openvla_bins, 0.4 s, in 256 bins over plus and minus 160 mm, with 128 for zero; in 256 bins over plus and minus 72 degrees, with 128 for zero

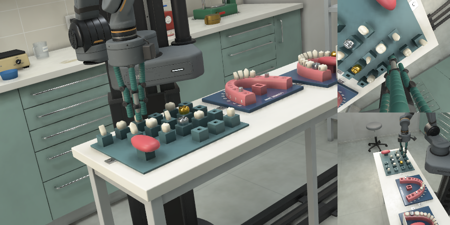R -84 0 1163, 13 93 33, -74 31 -59, 27. Base. Camera 390, -14 -94 -32

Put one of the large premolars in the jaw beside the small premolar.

128 128 128 128 128 128 32 128 128 128
